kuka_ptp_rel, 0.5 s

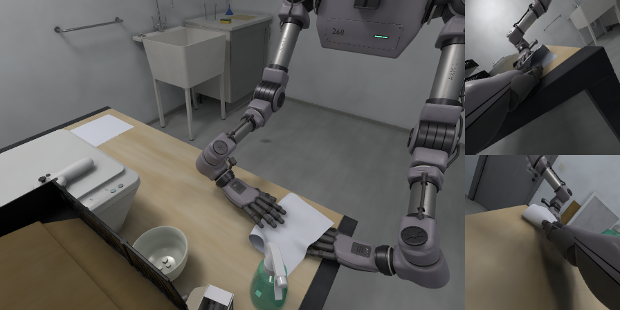R joints 27 -2 58 55 -86 -91, 512 -77 718, -1 34 -94, 4 94 33, 32, tips 55 104 74, 31 148 90, 5 155 100, -20 146 96, -44 123 84. L joints 26 8 55 66 -85 -98, 504 162 699, 4 -36 -93, -6 93 -36, 32, tips 55 -104 74, 31 -145 94, 5 -156 99, -20 -146 96, -44 -122 85. Torso joints 445. Base. Camera 966 171 1347, -64 -47 -61, -59 81 -1

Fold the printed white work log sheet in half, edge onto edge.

R: PTP_REL {A1 0.42, A2 0.21, A3 -1.28, A4 0.25, A5 0.45, A6 -0.77}
R: GRIP(28.1)
R: SET_index({index_x 0.1, index_y -1.3, index_z 1.1})
R: SET_ring({ring_x 0.2, ring_y -0.8, ring_z 1.3})
R: SET_little({little_x 0.2, little_y -0.8, little_z 1.0})
L: PTP_REL {A1 0.16, A2 0.01, A3 -0.19, A4 -0.01, A5 0.02, A6 -0.07}
L: GRIP(16.4)
L: SET_index({index_x -0.6, index_y 2.3, index_z 1.7})
L: SET_middle({middle_x 0.0, middle_y 2.7, middle_z 2.0})
L: SET_ring({ring_x 0.0, ring_y -1.9, ring_z -3.3})
